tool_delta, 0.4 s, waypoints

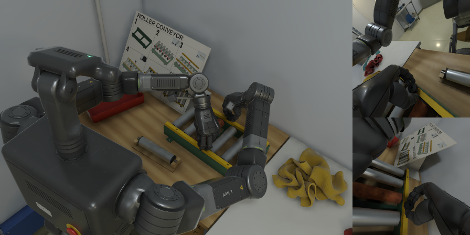R 224 940 888, 0 100 0, -45 0 89, 20, tips 15 30 124, 24 66 125, 7 64 125, -10 43 56, -22 42 51. L 102 942 759, -1 100 -1, -32 0 95, 28, tips 15 -25 124, 24 -68 125, 6 -68 125, -10 -41 66, -21 -39 59. Base. Camera 1026, 1 73 68, 100 -1 0

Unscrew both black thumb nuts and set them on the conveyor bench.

R500500498500500450485t504527489i498486495m499486494r500500500l501500500 L499499500500500550486t501487497i499507499m500507498r500500499l500500500 B500500500
